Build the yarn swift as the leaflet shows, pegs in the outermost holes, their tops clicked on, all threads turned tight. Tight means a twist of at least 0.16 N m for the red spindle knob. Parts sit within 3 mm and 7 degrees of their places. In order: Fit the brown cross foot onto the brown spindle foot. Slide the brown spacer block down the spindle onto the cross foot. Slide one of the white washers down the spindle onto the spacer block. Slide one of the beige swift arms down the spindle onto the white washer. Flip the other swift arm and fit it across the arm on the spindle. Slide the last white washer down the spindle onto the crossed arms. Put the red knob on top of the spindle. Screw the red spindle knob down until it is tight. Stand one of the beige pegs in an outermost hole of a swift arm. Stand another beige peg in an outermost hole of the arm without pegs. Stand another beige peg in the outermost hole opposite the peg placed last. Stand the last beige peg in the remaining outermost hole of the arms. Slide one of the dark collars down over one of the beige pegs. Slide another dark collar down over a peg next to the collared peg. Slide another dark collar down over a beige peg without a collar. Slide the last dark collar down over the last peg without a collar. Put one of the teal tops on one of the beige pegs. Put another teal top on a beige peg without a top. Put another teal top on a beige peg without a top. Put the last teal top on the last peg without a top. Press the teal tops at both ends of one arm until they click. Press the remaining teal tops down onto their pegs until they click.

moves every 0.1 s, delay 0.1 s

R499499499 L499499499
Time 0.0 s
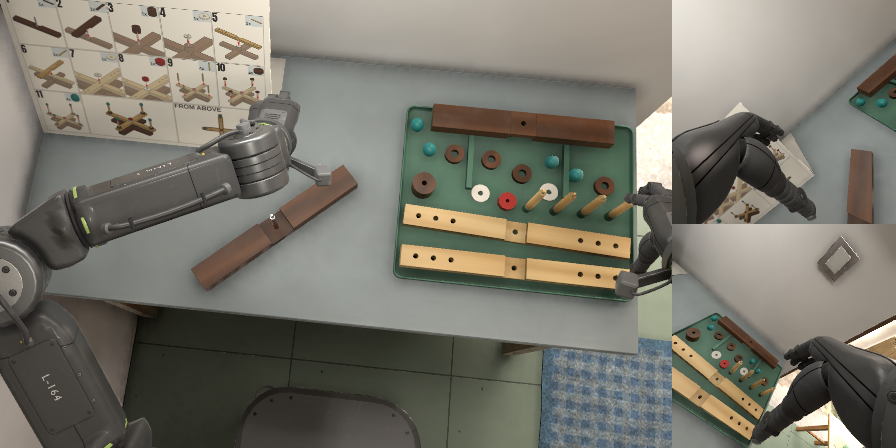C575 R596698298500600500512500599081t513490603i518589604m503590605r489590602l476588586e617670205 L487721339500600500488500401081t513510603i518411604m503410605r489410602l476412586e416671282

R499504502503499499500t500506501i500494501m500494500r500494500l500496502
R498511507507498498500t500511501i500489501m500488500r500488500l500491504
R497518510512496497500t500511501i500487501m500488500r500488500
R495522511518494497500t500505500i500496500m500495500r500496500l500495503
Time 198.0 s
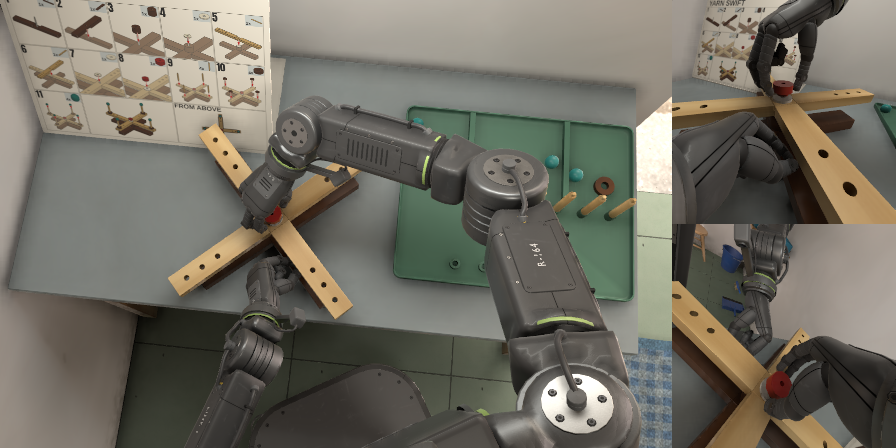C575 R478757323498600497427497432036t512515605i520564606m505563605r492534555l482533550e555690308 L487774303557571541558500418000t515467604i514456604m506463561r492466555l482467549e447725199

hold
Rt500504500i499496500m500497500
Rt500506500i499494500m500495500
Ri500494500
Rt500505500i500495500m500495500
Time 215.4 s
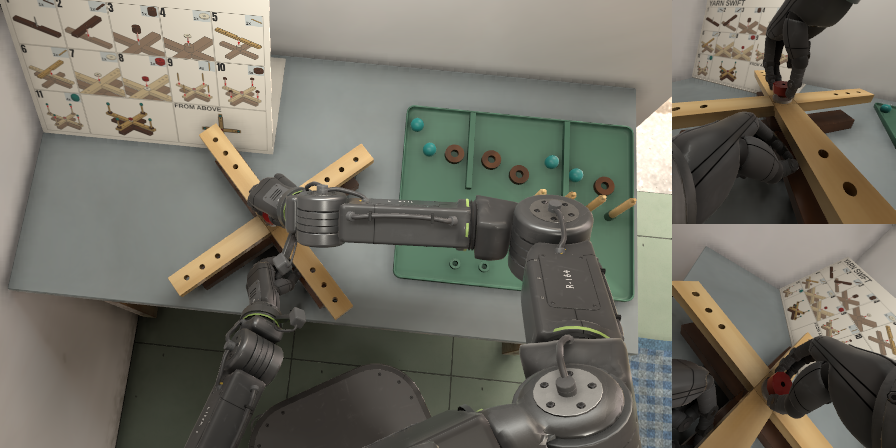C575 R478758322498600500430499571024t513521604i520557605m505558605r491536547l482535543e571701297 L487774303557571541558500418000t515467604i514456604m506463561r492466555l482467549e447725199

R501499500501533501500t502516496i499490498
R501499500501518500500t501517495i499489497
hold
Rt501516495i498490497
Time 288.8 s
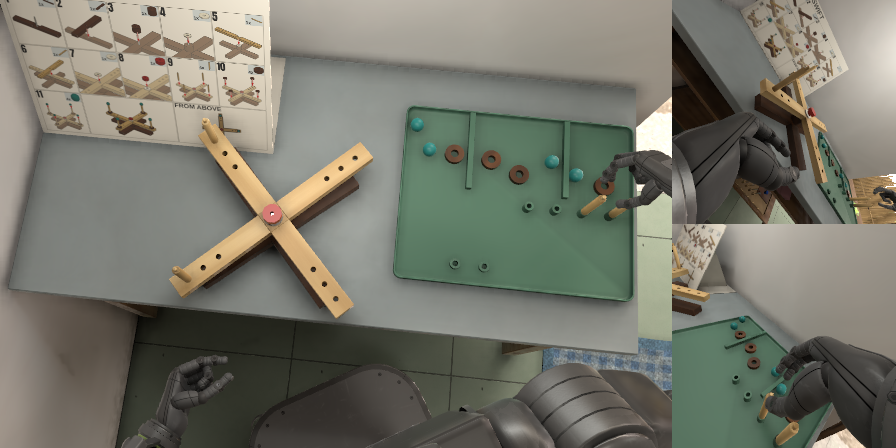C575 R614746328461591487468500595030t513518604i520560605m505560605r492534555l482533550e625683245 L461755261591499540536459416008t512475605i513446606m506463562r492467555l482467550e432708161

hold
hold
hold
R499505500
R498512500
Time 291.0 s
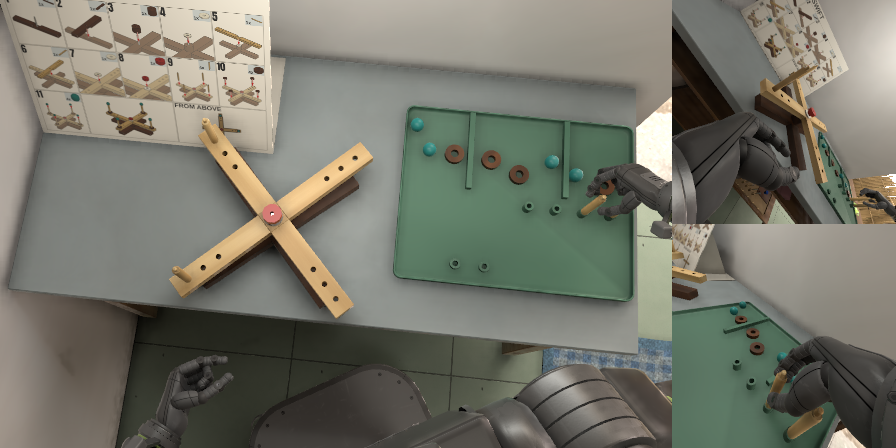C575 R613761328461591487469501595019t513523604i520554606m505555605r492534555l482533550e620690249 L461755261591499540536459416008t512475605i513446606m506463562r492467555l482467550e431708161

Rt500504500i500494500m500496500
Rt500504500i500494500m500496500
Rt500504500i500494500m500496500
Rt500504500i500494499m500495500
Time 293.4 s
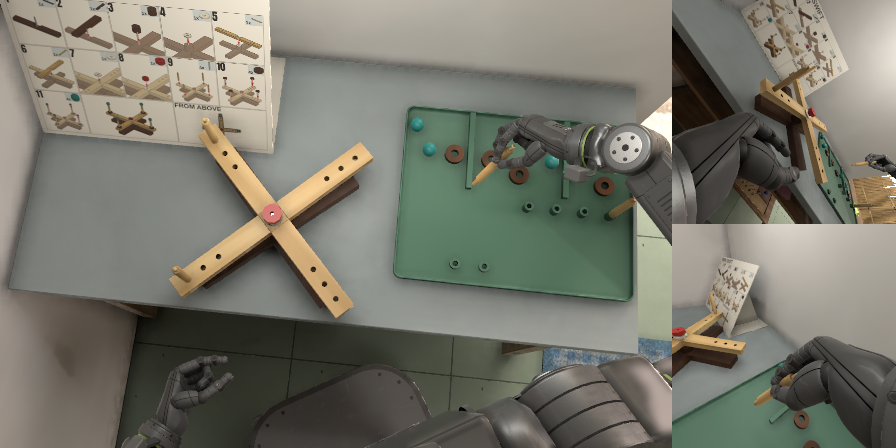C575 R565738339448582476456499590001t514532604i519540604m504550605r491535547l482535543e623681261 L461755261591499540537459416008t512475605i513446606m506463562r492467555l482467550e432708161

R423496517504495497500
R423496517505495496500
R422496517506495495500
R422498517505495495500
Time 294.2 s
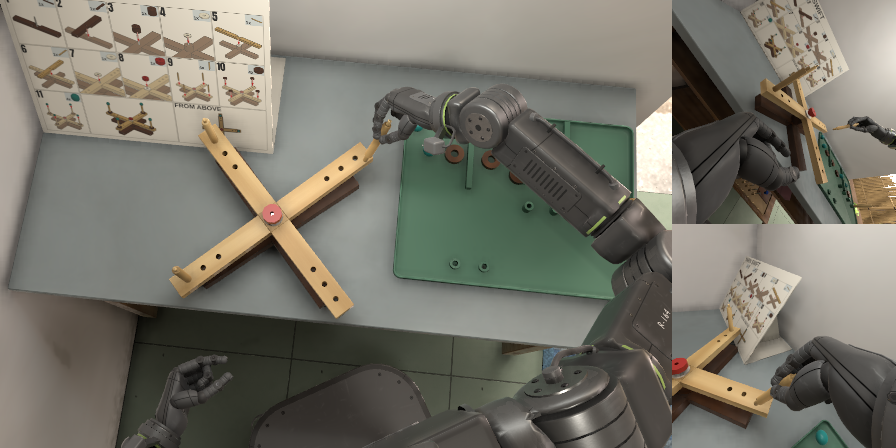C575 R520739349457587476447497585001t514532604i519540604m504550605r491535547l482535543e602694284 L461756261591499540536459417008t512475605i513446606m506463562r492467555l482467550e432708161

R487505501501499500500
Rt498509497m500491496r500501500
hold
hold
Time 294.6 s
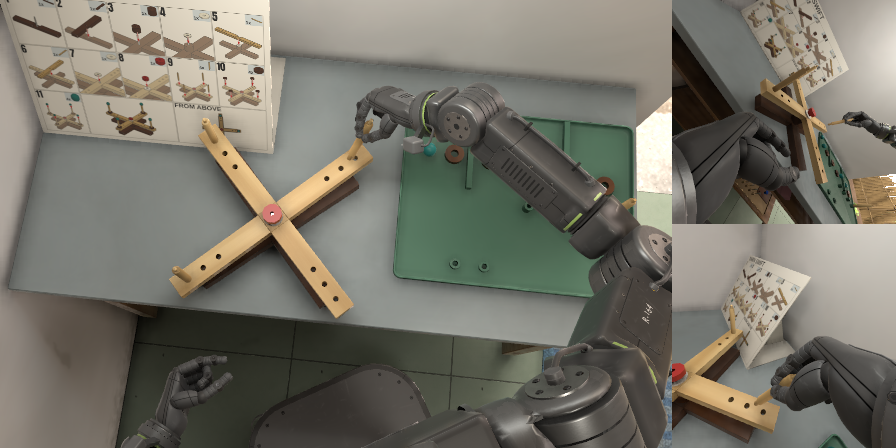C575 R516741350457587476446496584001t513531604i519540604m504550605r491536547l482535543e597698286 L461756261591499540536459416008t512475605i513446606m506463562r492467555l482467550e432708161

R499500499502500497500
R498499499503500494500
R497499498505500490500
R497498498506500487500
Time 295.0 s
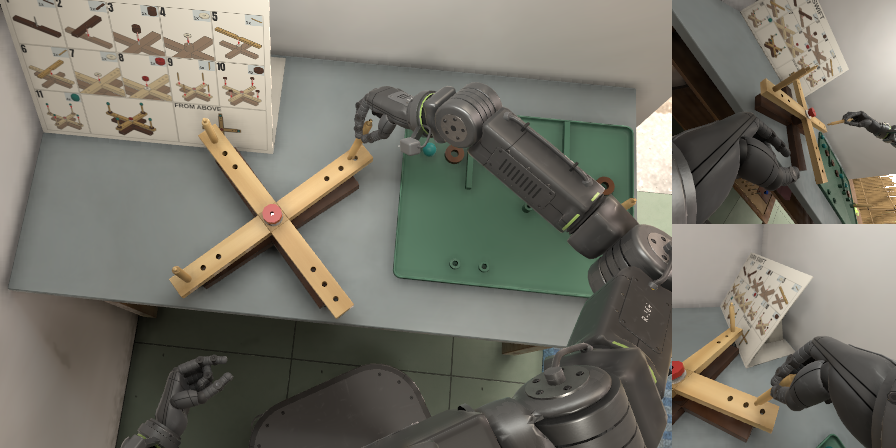C575 R515741350460589478445496584001t513531604i519540604m504550605r491536547l482535543e597698286 L461756261591499540536459416008t512475605i513446606m506463562r492467555l482467550e432708161

R496498498506500488500
R497498498505500489500
R498498499504500493500
hold
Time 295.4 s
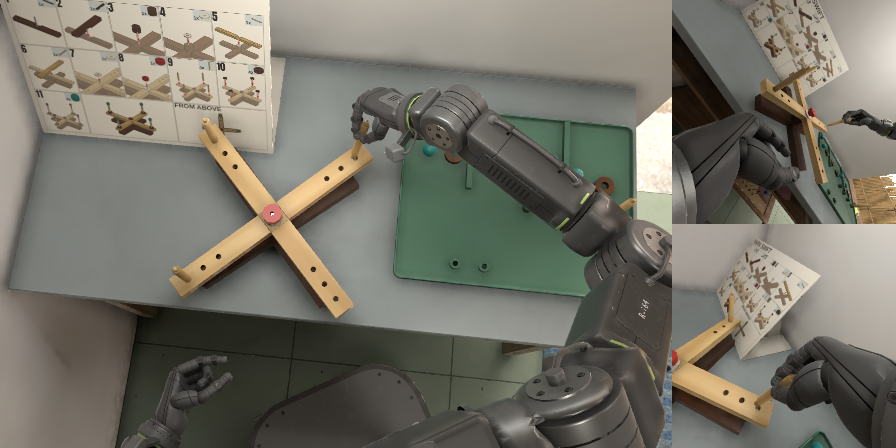C575 R515741350472594483445498584001t513531604i519540604m504550605r491536547l482535543e595697287 L461756261591499540536459416008t512475605i513446606m506463562r492467555l482467550e432708161

hold
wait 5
R501500498
hold
hold
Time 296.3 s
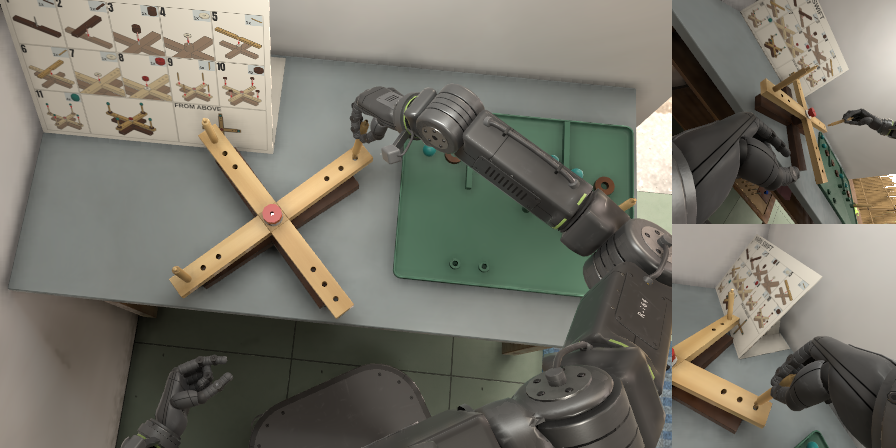C575 R515741350474595485445498584001t513531604i519540604m504550605r491536547l482535543e595697288 L461756261591499540536459416008t512475605i513446606m506463562r492467555l482467550e432708161

hold
R500501498502500500500
R500502497503500500500
R500503496504500500500
R500504496504500499500
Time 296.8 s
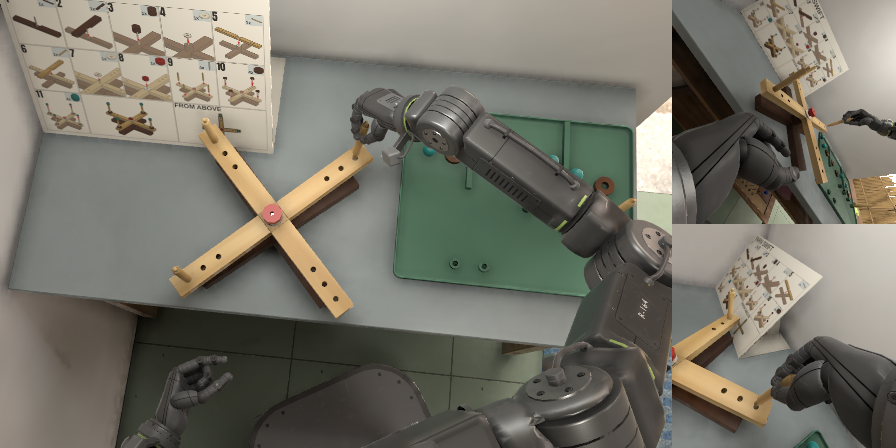C575 R515741350474595486445497583001t513531604i519540604m504550605r491536547l482535543e595697287 L461756261591499540536459416008t512475605i513446606m506463562r492467555l482467550e432708161

R500505497t498508497i499496498
R500507498
R500507499501500500500i499497499
R500507499501500500500
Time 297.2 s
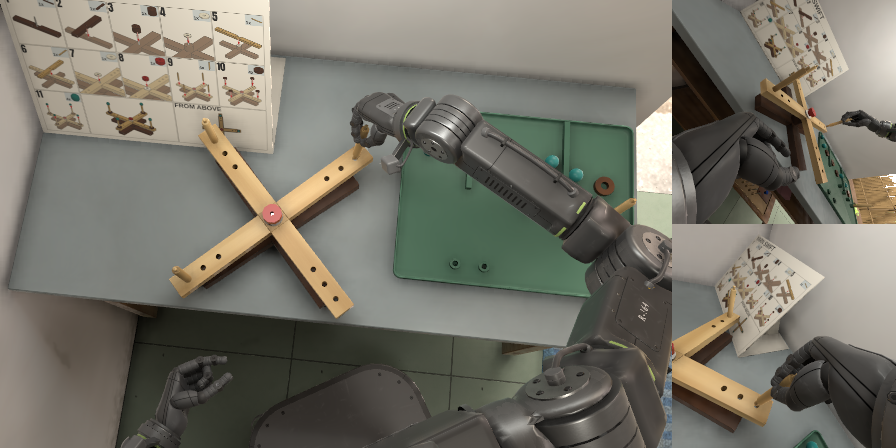C575 R515743349474596489445495583001t513531604i519539603m504550605r491536547l482535543e596698286 L461756261591499540536459416008t512475605i513446606m506463562r492467555l482467550e432708161

R500504500502500499500
R500502499503500497500
R497501497505500493500
R493502494508500490500
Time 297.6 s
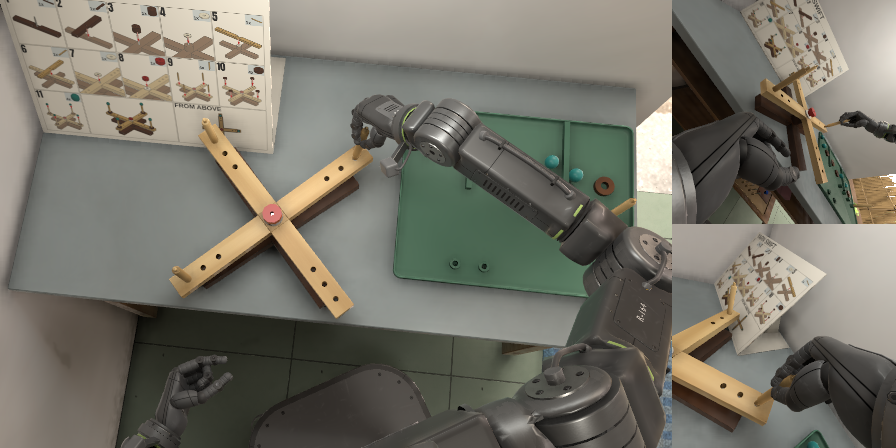C575 R515745349475596490445494583001t512531604i519539604m504550605r491536547l482535543e595699286 L461756261591499540536459416008t512475605i513446606m506463562r492467555l482467550e432708161

R491507492509500489500
R492511493508500490500
R494510494
hold
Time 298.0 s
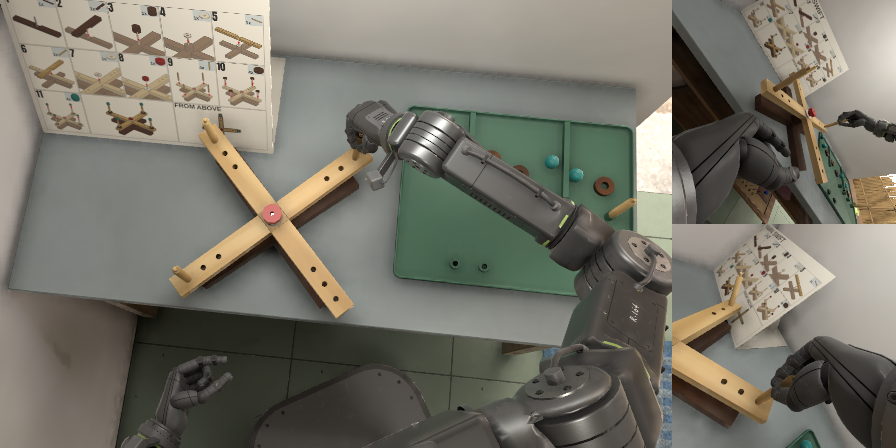C575 R513747348486599498444493583001t512531604i519539604m504550605r491536547l482535543e593701285 L461756261591499540536459416008t512475605i513446606m506463562r492467555l482467550e432708161

hold
R500501499
hold
hold
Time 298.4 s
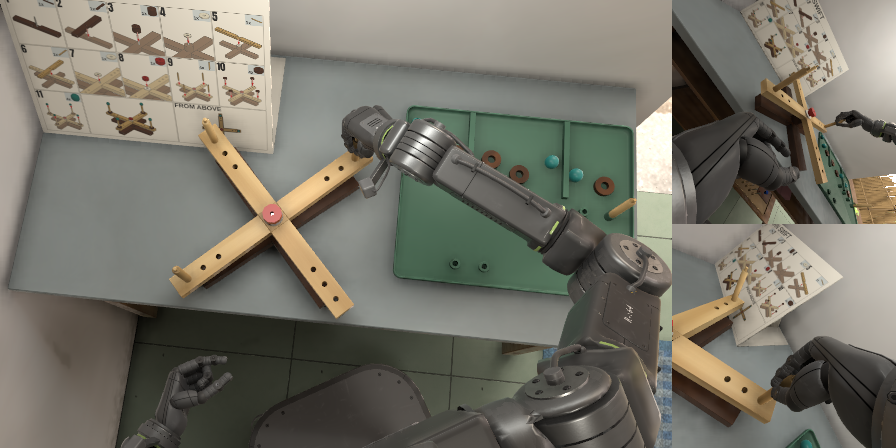C575 R512748347488599500444493583001t512531604i519539604m504550605r491536547l482535543e592702285 L461756261591499540536459416008t512475605i513446606m506463562r492467555l482467550e432708161

hold
Rt500508498i499497499
Rt500504499i500499499m500496498
Rt500499500i500501500m500501500
hold
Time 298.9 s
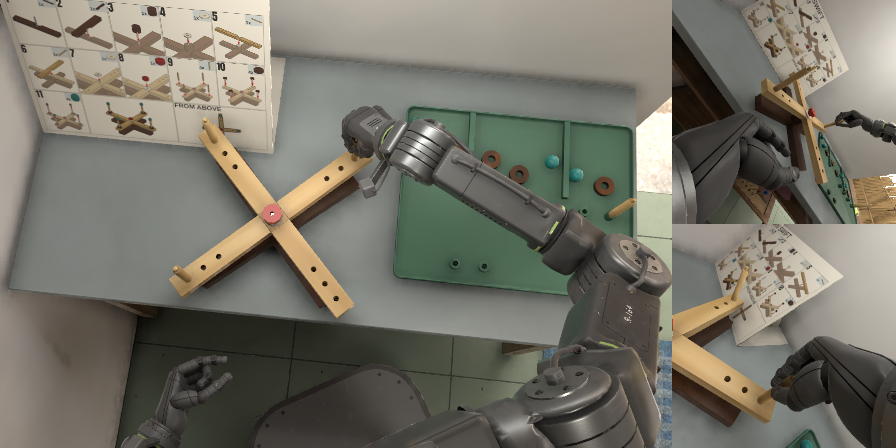C575 R512748348488599500444493583001t512530604i519539604m504550605r491536547l482535543e591702285 L461756261591499540536459416008t512475605i513446606m506463562r492467555l482467550e432708161

Rt500498500i500502500m500501500
Rt500498500i500503500m500502500
Rt500496500i500505501m500504500
Rt500490500i501516501m500509499r500500503l500499503
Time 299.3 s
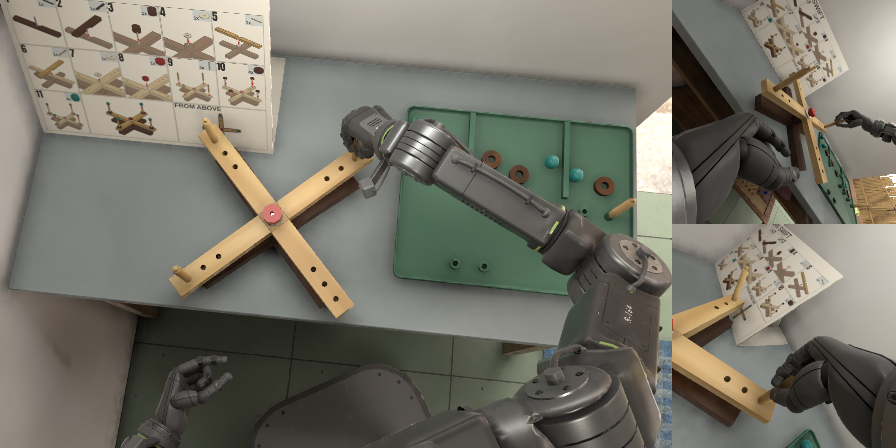C575 R512748348488599500444493583006t512528604i519541603m504552605r491536547l482535543e591702285 L461756261591499540536459416008t512475605i513446606m506463562r492467555l482467550e432708161

Ri501517502m500508500r500499503
Rm501505500r500498506l500498505
Ri500506500l500500503
Rr500500503l500500502
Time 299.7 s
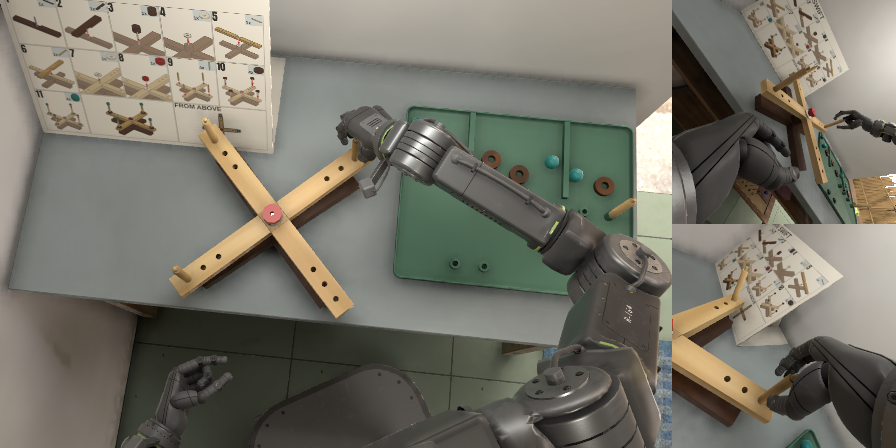C575 R512748348488599500444493583027t512519604i520558605m505561605r492535551l482534546e592702285 L461756261591499540536459416008t512475605i513446606m506463562r492467555l482467550e432708161

Ri500501500r500500502l501500501
R500490499r500500502l500500501
R501476499i500501500l500500501
R502457499l500500501
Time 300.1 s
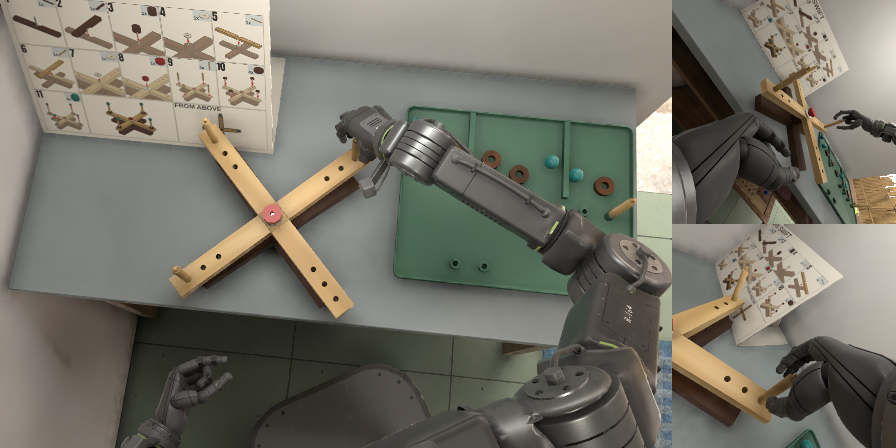C575 R512748347488599500444493583030t512518604i520560605m505561605r492534554l482533548e592702285 L461756261591499540536459416008t512475605i513446606m506463562r492467555l482467550e432708161

R505442498
R518439498498501502500
R535444496496502505500
R554462498493503509500
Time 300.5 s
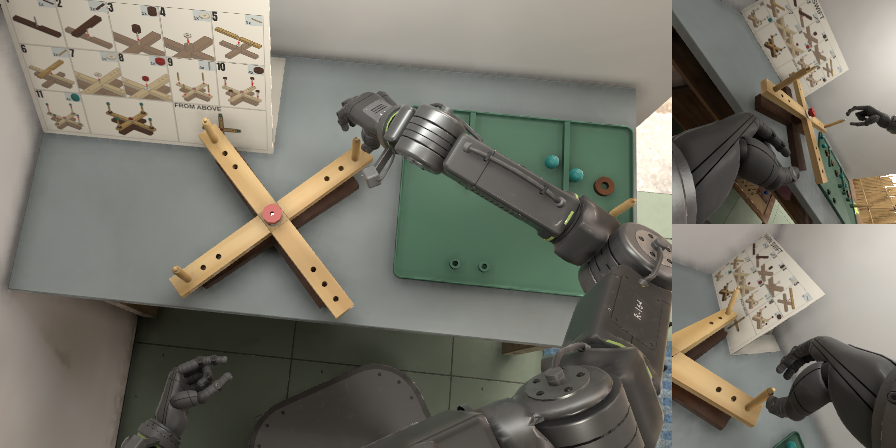C575 R513733347488599500444493583030t512518604i520561605m505561605r492534555l482533549e595698287 L461756261591499540536459416008t512475605i513446606m506463562r492467555l482467550e432708161

R568480500489503514500
R573496504487503518500
R574505508486503520500
R574510511486504521500
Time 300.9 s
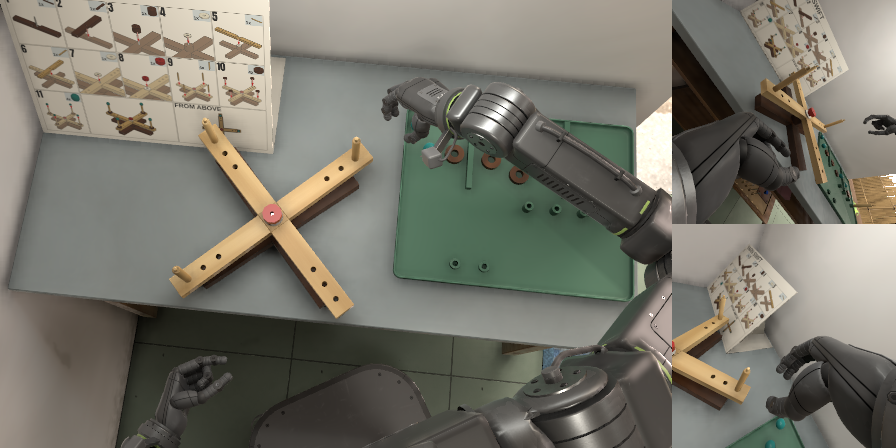C575 R531725347476597491447495585030t512518604i520561605m505561605r492534555l482533549e611685282 L461756261591499540536459416008t512475605i513446606m506463562r492467555l482467550e432708161

R575511512487505522500
R576512509488505521500
R577513504490505518500
R576514496493505514500
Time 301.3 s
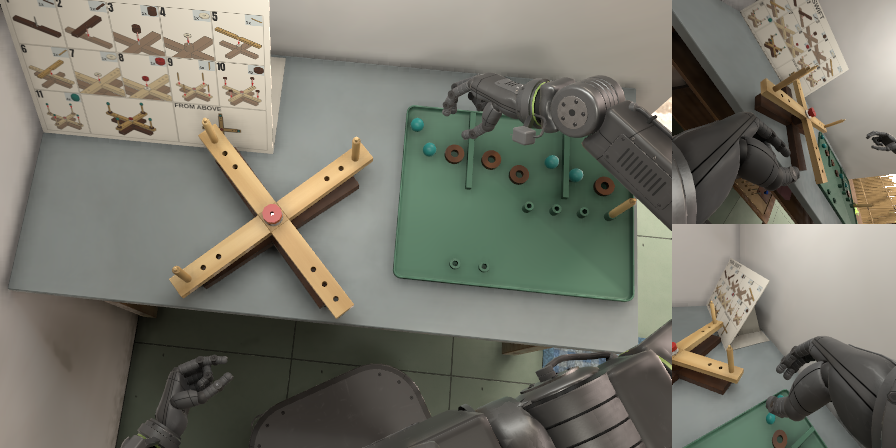C575 R553728350455587479452496588030t512518604i520561605m505561605r492534555l482533549e620676276 L461756261591499540536459416008t512475605i513446606m506463562r492467555l482467550e432708161

R575515488495505508500
R573515480498505502500
R570514473500505496500
R568514467502505491500 L499500499
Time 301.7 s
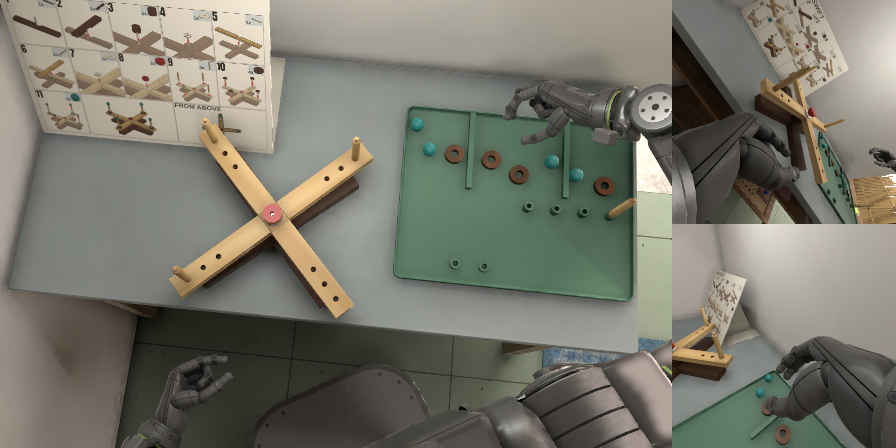C575 R577733348444579477457496590030t512518604i520561605m505561605r492534555l482533549e622679268 L461756261591499540536459416008t512475605i513446606m506463562r492467555l482467550e432708161

R566513463503505487500
R566513461504505485500
R565513462504505485500
R566514464503504487500
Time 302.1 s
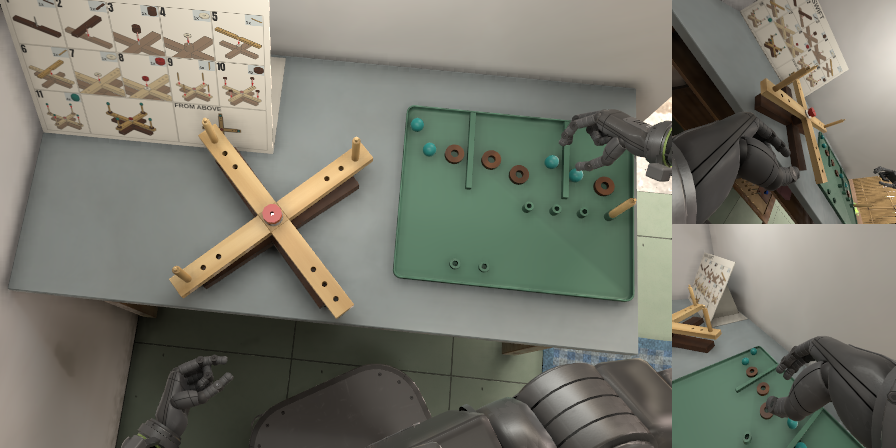C575 R598737339451585483463497593030t512518604i520561605m505561605r492534555l482533549e626678255 L461756261591499540536459416008t512475605i513446606m506463562r492467555l482467550e432708161

R566517468501504490500
R557519475500503493500
R543522483499503497500
R526518490
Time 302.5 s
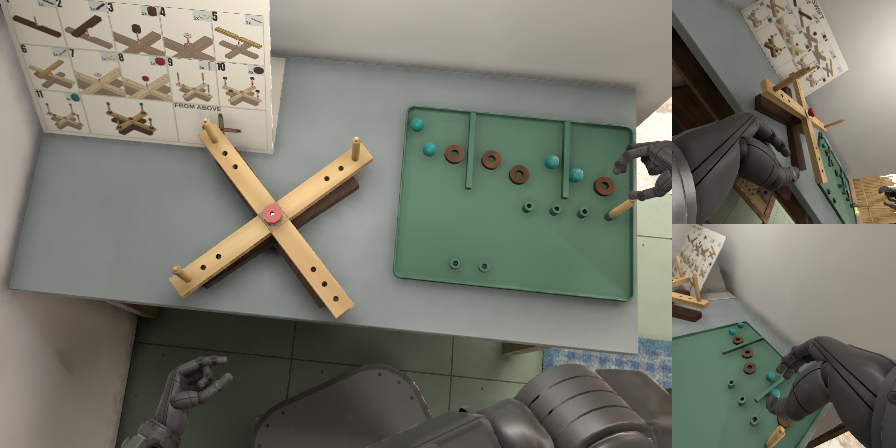C575 R619742329460591488467498594030t512518604i520561605m505561605r492534555l482533549e626679246 L461755261591499540536459416008t512475605i513446606m506463562r492467555l482467550e432708161

R512512494
hold
hold
hold
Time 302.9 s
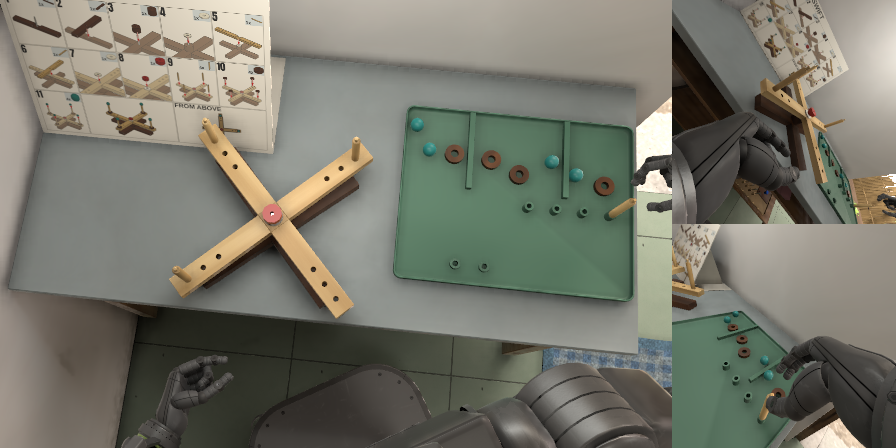C575 R625746327461591488468499595030t512518604i520561605m505561605r492534555l482533549e625682247 L461756261591499540536459416008t512475605i513446606m506463562r492467555l482467550e432708161

hold
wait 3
R498499501e502496502
hold
hold
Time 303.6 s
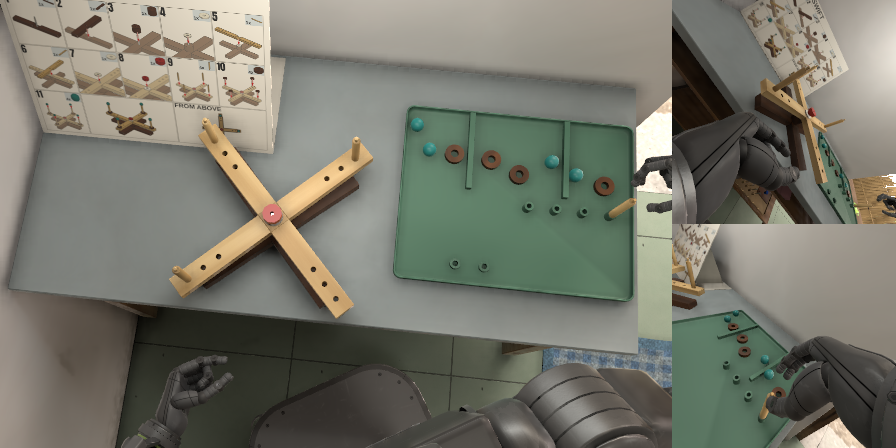C575 R625747327461591487468500595030t512518604i520561605m505561605r492534555l482533549e625682247 L461756261591499540536459416008t512475605i513446606m506463562r492467555l482467550e432708161

hold
hold
R500506499
R499513499
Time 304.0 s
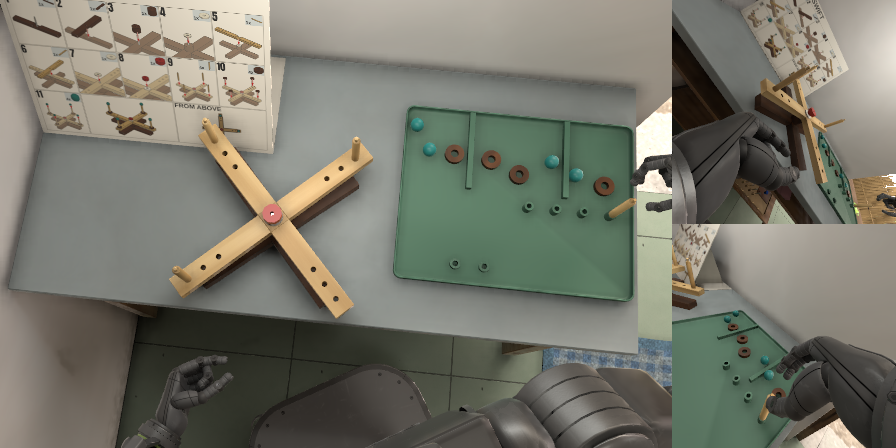C575 R625747327461591487468500595030t512518604i520561605m505561605r492534555l482533549e626681248 L461756261591499540536459416008t512475605i513446606m506463562r492467555l482467550e432708161

R499522499
R499528499499500499500
R499530500
R499528500
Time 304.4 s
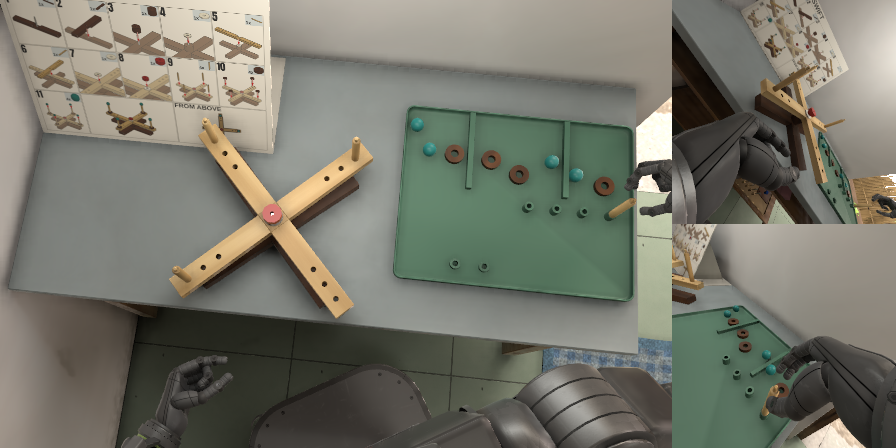C575 R625753327461591487468500595030t512518604i520561605m505561605r492534555l482533549e624684249 L461756261591499540537459416008t512475605i513446606m506463562r492467555l482467550e432708161

R499523500
R499517499
R499510499
R499505499
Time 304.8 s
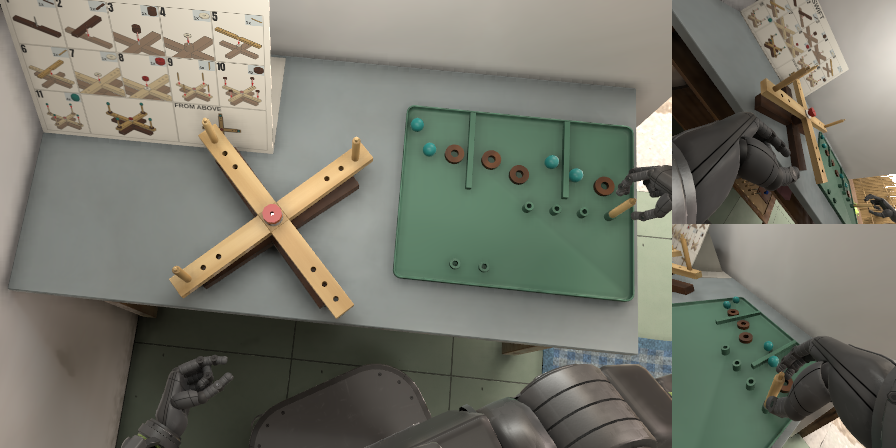C575 R625761327461591486468501595030t512518604i520561605m505561605r492534555l482533549e621688253 L461756261591499540536459416008t512475605i513446606m506463562r492467555l482467550e432708161

hold
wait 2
Rt500502500i500498500m500497500l501499501
Rt500504500i500496500m500495500
Rm500495500
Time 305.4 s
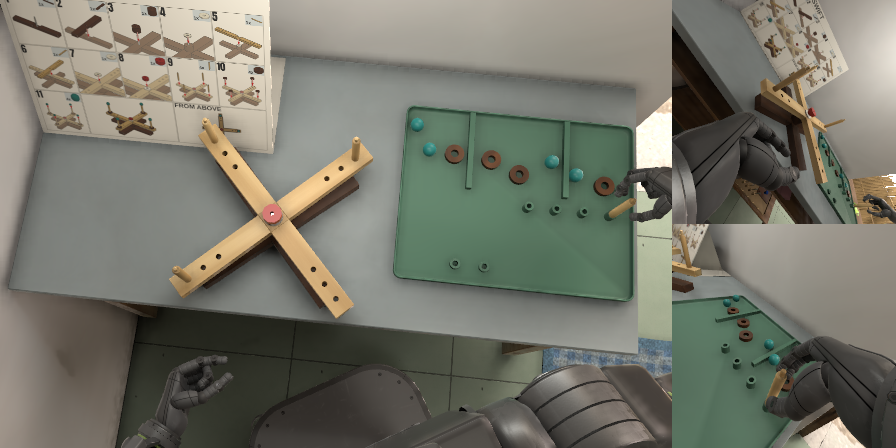C575 R625762327462591487468501595029t512518604i520560605m505560605r492534555l482533550e620689253 L461756261591499540536459416008t512475605i513446606m506463562r492467555l482467550e432708161

Rt500503500i500496500m500495500
Rt500503500i500496500m500495500
Ri500496500m500495500
Rt500503500i500496500m500495500
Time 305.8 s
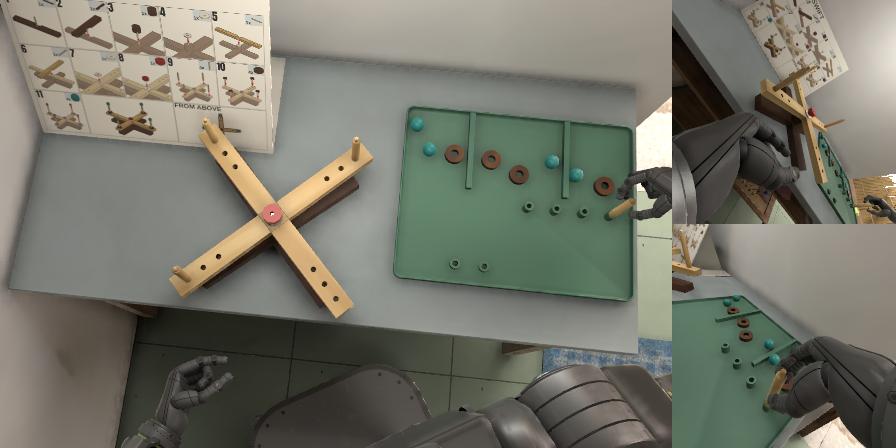C575 R625762327462591487468501595019t512523604i520555605m505554605r492534555l482532550e621689253 L461756261591499540536459416008t512475605i513446606m506463562r492467555l482467550e432708161

Rt500503500i500496500m500495500
Rt500503500i500496500m500495500
Rt500503500i500496500m500495500
Rt500503500i500496500m500495500
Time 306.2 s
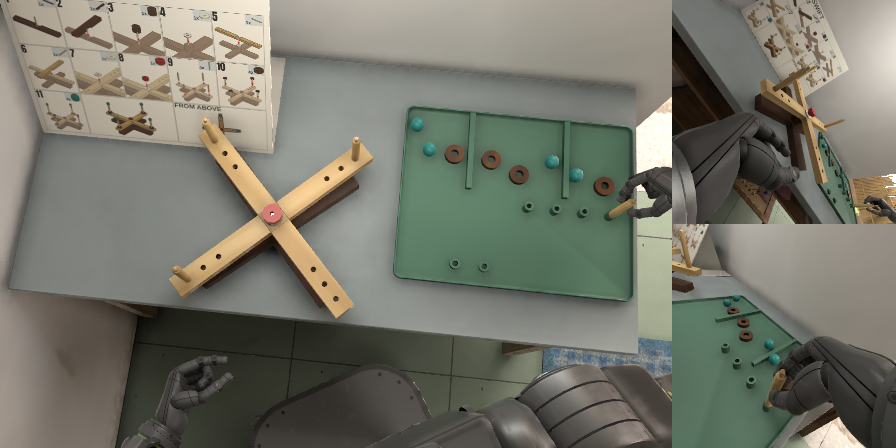C575 R625762327462591487468501595010t512526604i520550605m505547605r492534555l482532550e621689253 L461756261591499540536459416008t512475605i513446606m506463562r492467555l482467550e432708161

Rt500500501i500495500m500496500
Rt500502500i500499500m500498499
Rt501508498i499498499m499497498r500500499l500501499
Rt502514495i499497498m499496497r500500497l500500498
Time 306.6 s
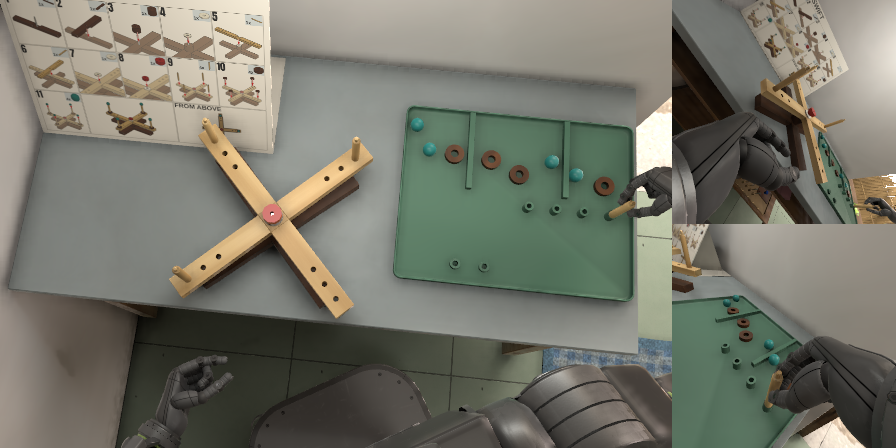C575 R625761327462591487468501595007t512525605i520547606m506544606r492534555l482532550e621689253 L461756261591499540536459416008t512475605i513446606m506463562r492467555l482467550e432708161

Rt502514495i499495498m499495497
R499498499t501514496i499492498m500493497l501500498
R500489499t501512496i498491497r500500498l501500498
R499476499t501510497r500500498
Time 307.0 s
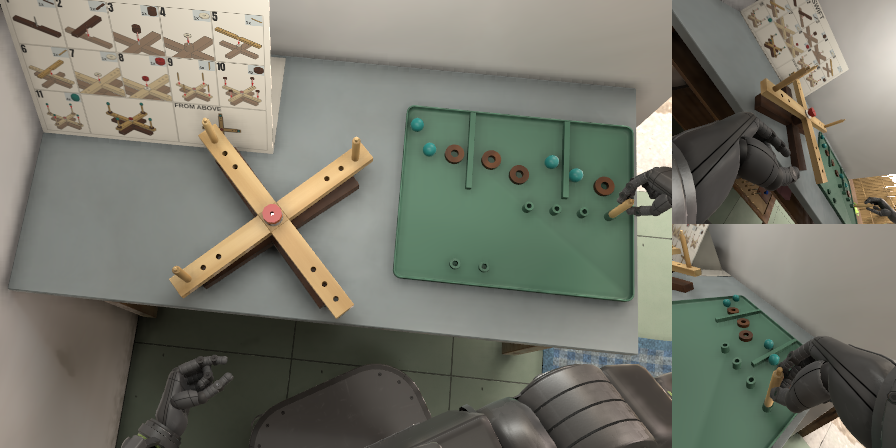C575 R625761327462591487468501595003t513530604i520549606m505542604r492534553l482533548e621689253 L461756261591499540536459416008t512475605i513446606m506463562r492467555l482467550e432708161

R496458498501499500500t502505499i498491497m500499500r500500498l500500498
R488446496501497500500r500500498l500500498e519468476
R472445491502493499500t503508498i498491497r500500498e515473469
R454452485503488499500t503510496m500499499r500500498l500501498e507487466
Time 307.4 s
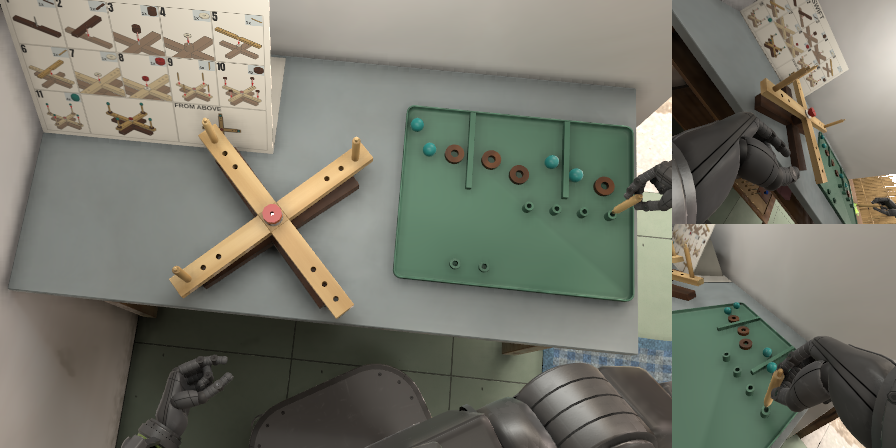C575 R624752326462592487468500595001t511529604i520548606m505538603r492534550l482533546e624684248 L461756261591499540536459416008t512475605i513446606m506463562r492467555l482467550e432708161

R439466480504484499500t503512496i498490496m500498499r500501498e498503466
R430479476504481499500t503511496e491515470
R426488475504480499500t503512497i498489496l500501499e488520475
R424494475505479499500m499498499r500501499e489517481
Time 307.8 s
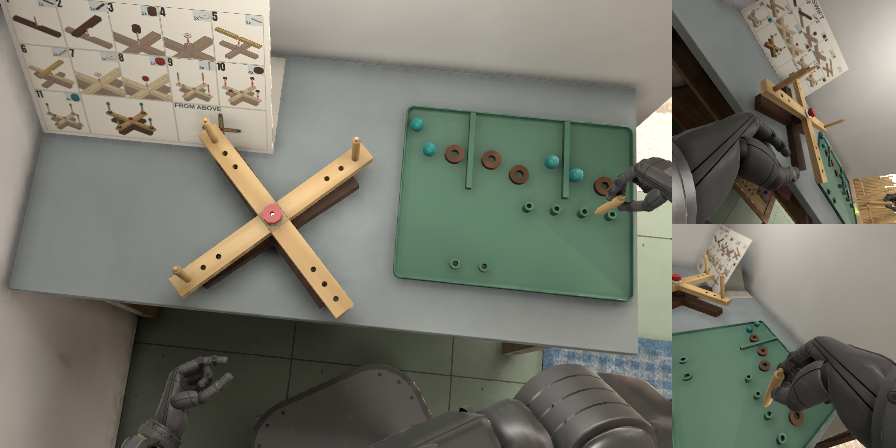C575 R609740321466593485455498589001t512530604i520548606m505538603r492534548l482534544e625681238 L461756261591499540536459416008t512475605i513446606m506463562r492467555l482467550e432708161

R424496475505479499500e493511487
R424497475505479500500e496506493
R423498475505479500500
R423498474505479501500
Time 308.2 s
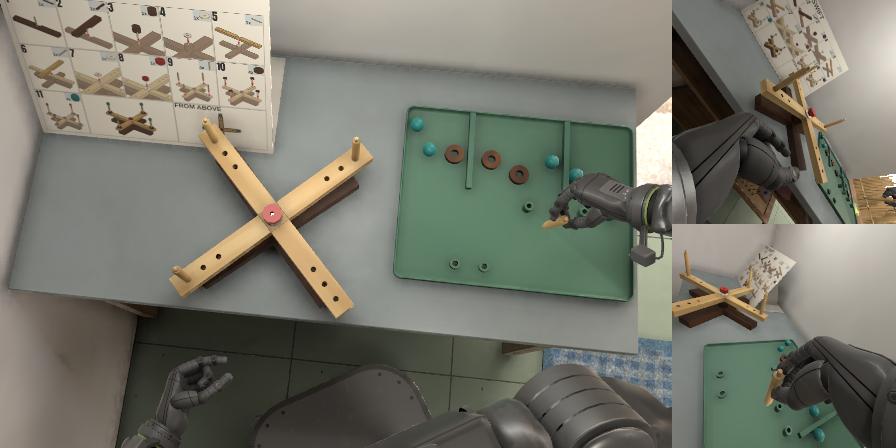C575 R586738314472594483436495577000t512530604i520549606m504538603r492535547l482535543e623685233 L461756261591499540536459416008t512475605i513446606m506463562r492467555l482467550e432708161

R423498474505479501500
R423497474505479501500
R423497474506479501500
R424497474506479502500
